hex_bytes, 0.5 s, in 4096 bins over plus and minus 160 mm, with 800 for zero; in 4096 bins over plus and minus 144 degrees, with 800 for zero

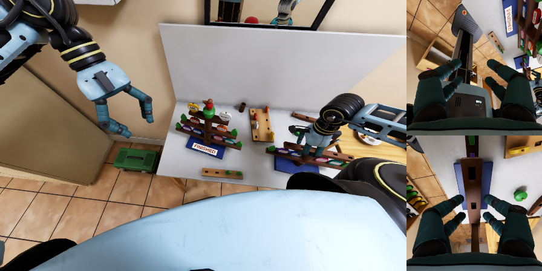R 407 495 227, 19 98 -5, 28 -1 96, 33, tips 19 -25 131, 19 25 131, -19 25 131, -19 -25 131. L -165 271 192, 29 91 -31, 73 0 68, 43, tips 19 29 131, 19 -30 131, -19 -30 131, -19 29 131. Base. Head -14 60. Camera 661, 0 87 50, 100 0 0

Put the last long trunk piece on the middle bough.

90D84F5A084C7F19659318007D77FF80082E7FF80082C7FD8007D67FE7FC7FF8008008008009DB800800800800800800800800800800800800800800800800800
